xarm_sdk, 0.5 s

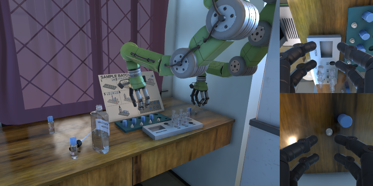R 514 -277 830, 0 0 -100, 100 2 0, 27, tips 18 -22 146, 18 21 147, -18 22 146, -18 -22 146. L 418 219 920, -1 -21 -98, 100 -5 0, 34, tips 18 25 147, 18 -25 147, -18 -25 146, -18 25 146. Base. Camera -347 646 1206, 85 -47 -25, -48 -88 1
right.set_servo_cartesian([513.6, -276.9, 830.2, -179.8, -0.2, 91.2])
right.set_gripper_position(181)
right.move_thumb(18.4, -21.5, 146.4)
right.move_index(18.4, 21.3, 146.6)
right.move_middle(-18.4, 21.5, 146.1)
right.move_ring(-18.4, -21.5, 146.1)
left.set_servo_cartesian([417.7, 219.4, 920.4, -179.9, 11.9, 87.1])
left.set_gripper_position(227)
left.move_thumb(18.4, 25.0, 146.5)
left.move_index(18.4, -24.6, 146.5)
left.move_middle(-18.4, -25.0, 146.4)
left.move_ring(-18.4, 24.8, 146.4)
base.move(0.0, 0.0, 0.0)

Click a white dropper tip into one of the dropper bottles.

right.set_servo_cartesian([514.6, -281.4, 806.5, -180.2, -0.1, 84.8])
right.set_gripper_position(185)
right.move_thumb(18.4, -21.2, 146.0)
right.move_index(18.4, 21.5, 146.5)
right.move_middle(-18.4, 21.0, 145.9)
right.move_ring(-18.4, -21.0, 145.9)
left.set_servo_cartesian([417.6, 219.7, 920.3, -179.8, 11.9, 87.1])
left.set_gripper_position(224)
left.move_thumb(18.4, 24.6, 146.4)
left.move_index(18.4, -24.7, 146.4)
left.move_middle(-18.4, -24.6, 146.6)
left.move_ring(-18.4, 24.2, 146.3)
base.move(0.1, -0.1, 0.0)
